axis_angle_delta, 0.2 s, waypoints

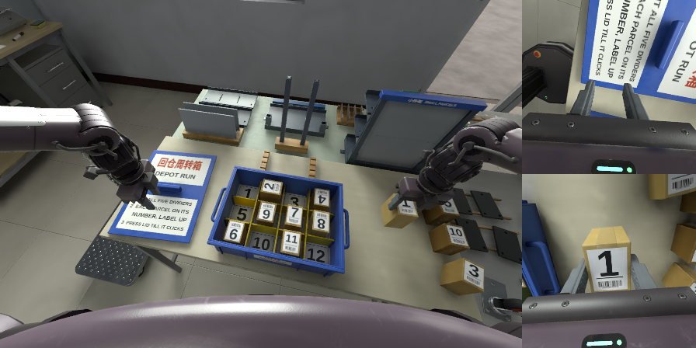R 413 -428 946, 0 -1 -100, -16 -99 1, 55. L 433 323 963, 0 0 -100, 100 0 0, 40. Base. Head 0 54. Camera 129 -1 1513, 58 0 -81, 0 -100 0

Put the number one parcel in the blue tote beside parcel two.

right position: 1.2 4.7 2.1; rotation: 0.41 0.83 -0.37 0.4; gripper: 5.0
left position: 0.0 0.0 0.0
base: 0.0 0.0 0.0
